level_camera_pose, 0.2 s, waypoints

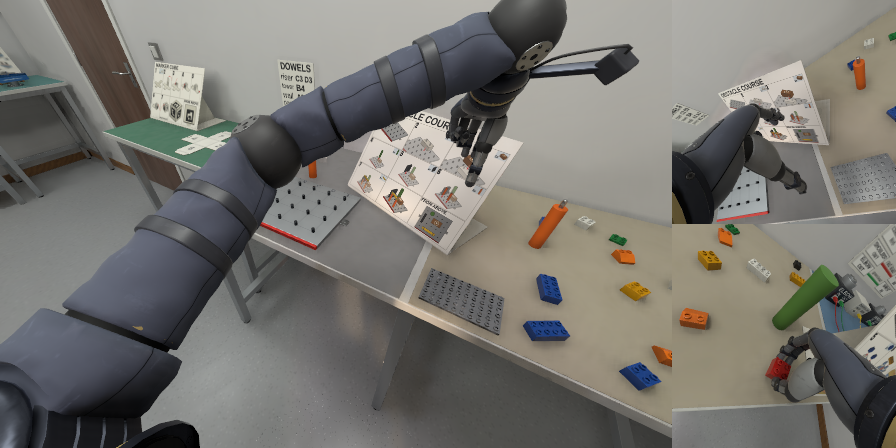R 684 434 60, 0 100 0, 79 0 61, 25, tips 16 27 124, 24 67 125, 6 67 125, -10 42 57, -21 40 52. L 243 213 420, 0 100 0, -37 0 -93, 96, tips 15 12 123, 23 -106 124, 6 -106 125, -10 -40 67, -21 -39 60. Base. Head 22 40. Camera 486, 0 64 77, 100 0 0
R671608265500600500579500561025t500500500i500500500m500500500r500500500l500500500 L561553355500600500463500407096t500500500i500500500m500500500r500500500l500500500 B500500500 E500500

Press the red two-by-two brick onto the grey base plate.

R657607274500600500577500564011t504535485i498481494m500483492 Lr499500500l500501500
